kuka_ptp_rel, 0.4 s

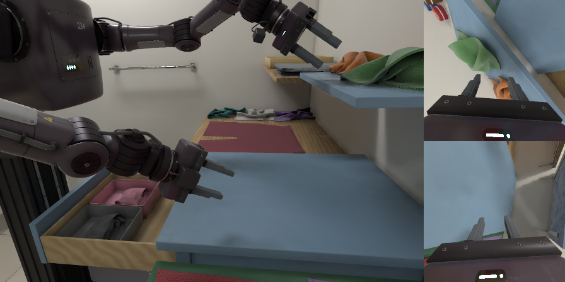R joints 77 73 -116 119 8 -19 -14, 531 -179 245, 75 44 -50, 43 25 87, 44. L joints 88 16 -67 66 -56 -36 -25, 764 12 495, 79 -20 -58, -29 71 -64, 62. Torso joints 723. Base. Camera 586 -658 510, -14 93 -33, 99 14 -4

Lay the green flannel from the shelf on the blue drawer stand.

R: PTP_REL {A1 0.00, A2 -0.05, A3 0.02, A4 0.01, A5 -0.01, A6 -0.05, A7 0.01}
L: PTP_REL {A1 4.49, A2 -4.05, A3 -3.57, A4 -8.07, A5 -3.21, A6 4.69, A7 -11.64}
